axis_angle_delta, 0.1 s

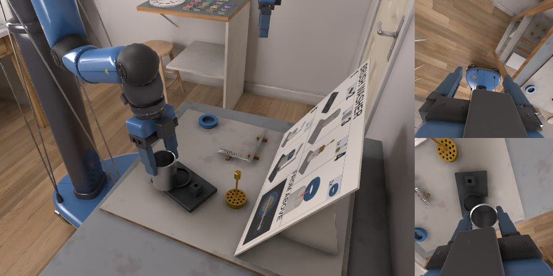R 408 -483 96, 12 -7 -99, -50 -86 0, 56. L 632 87 201, 0 0 -100, 0 -100 0, 94. Base. Camera 567 -976 567, -9 78 -62, 99 11 0

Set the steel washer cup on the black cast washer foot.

right position: 0.3 0.3 0.7; rotation: 0.21 0.97 -0.13 0.1; gripper: 4.1
left position: 0.0 0.0 0.0
base: 0.0 0.0 0.0
